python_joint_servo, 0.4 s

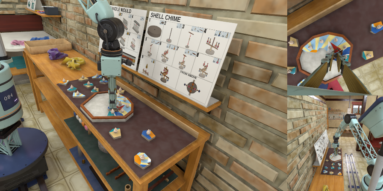R joints 10 41 102 0 37 -21, 797 -140 66, 0 0 -100, 17 -99 0, 15. Torso joints 22. Base. Camera 975 -872 522, -4 88 -48, 99 8 7
arm.servo_j([0.182, 0.714, 1.780, 0.005, 0.645, -0.359])
arm.gripper.move(0.015)
torso.move(0.022)
base.move(0.000, 0.000, 0.000)

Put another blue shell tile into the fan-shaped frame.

arm.servo_j([0.182, 0.724, 1.774, 0.005, 0.640, -0.359])
arm.gripper.move(0.001)
